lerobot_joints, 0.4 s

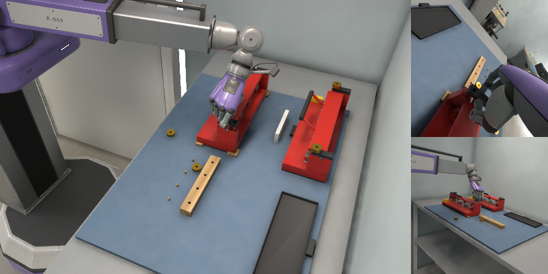R joints -17 86 232 -34 -102 100, 721 99 116, -14 1 -99, 3 -100 -1, 0, tips 18 34 104, 18 63 104, 7 33 70, -8 29 64, -17 31 56. Torso joints 668. Base. Camera 1026 -629 820, -33 64 -69, 89 46 0
{"j1.pos": -16.9, "j2.pos": 86.0, "j3.pos": 231.6, "j4.pos": -33.5, "j5.pos": -101.8, "j6.pos": 100.2, "grip.pos": 0, "thumb_x.pos": 17.6, "thumb_y.pos": 34.4, "thumb_z.pos": 103.7, "index_x.pos": 18.4, "index_y.pos": 63.2, "index_z.pos": 104.4, "middle_x.pos": 6.8, "middle_y.pos": 32.8, "middle_z.pos": 70.0, "ring_x.pos": -7.7, "ring_y.pos": 29.0, "ring_z.pos": 63.5, "little_x.pos": -17.2, "little_y.pos": 31.1, "little_z.pos": 56.2, "t1.pos": 668.1, "forward.pos": 0.0, "left.pos": 0.0, "turn_left.pos": 0.0}

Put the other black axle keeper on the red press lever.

{"j1.pos": -16.9, "j2.pos": 85.8, "j3.pos": 231.4, "j4.pos": -33.3, "j5.pos": -101.3, "j6.pos": 100.5, "grip.pos": 0, "thumb_x.pos": 18.2, "thumb_y.pos": 39.5, "thumb_z.pos": 101.0, "index_x.pos": 18.7, "index_y.pos": 58.3, "index_z.pos": 102.2, "middle_x.pos": 6.8, "middle_y.pos": 32.9, "middle_z.pos": 70.0, "ring_x.pos": -7.9, "ring_y.pos": 29.3, "ring_z.pos": 62.3, "little_x.pos": -16.7, "little_y.pos": 31.1, "little_z.pos": 57.0, "t1.pos": 668.0, "forward.pos": 0.0, "left.pos": 0.0, "turn_left.pos": 0.0}
